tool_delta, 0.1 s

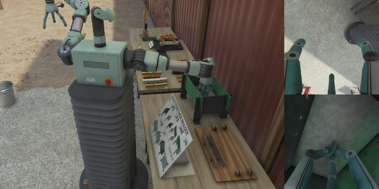R 439 964 1468, 0 100 0, 99 0 16, 0, tips 0 -8 146, 5 5 145, -5 4 146. L -638 522 1728, 0 100 0, 98 0 -19, 142, tips 0 82 147, 71 -41 147, -71 -41 147. Base. Camera 1075, -1 55 83, 100 2 0

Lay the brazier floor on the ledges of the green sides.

R500499498500500500532t500525483i472482473m529481472 L499499500500500500500 B500500500
